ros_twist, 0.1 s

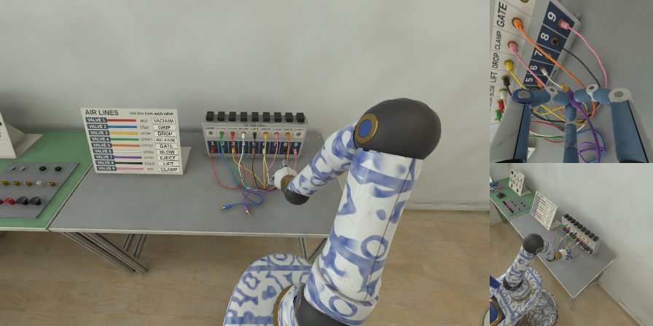R 539 2 955, 79 0 -62, -62 3 -79, 9, tips 0 -11 130, 13 6 133, -12 6 132. Base. Head 0 48. Camera 19 151 1594, 67 0 -74, 0 -100 0

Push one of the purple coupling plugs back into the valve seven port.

twist: {linear: {x: 0.087, y: 0.008, z: -0.018}, angular: {x: 0.32, y: 0.14, z: 0.09}}
gripper: {position: 0.000}
thumb: {thumb_x: 0.000, thumb_y: -0.002, thumb_z: 0.012}
index: {index_x: 0.000, index_y: 0.000, index_z: 0.000}
middle: {middle_x: 0.000, middle_y: 0.000, middle_z: 0.000}
cmd_vel: {linear: {x: 0.000, y: 0.000}, angular: {z: 0.00}}
head: {pan: 0.00, tilt: 0.00}
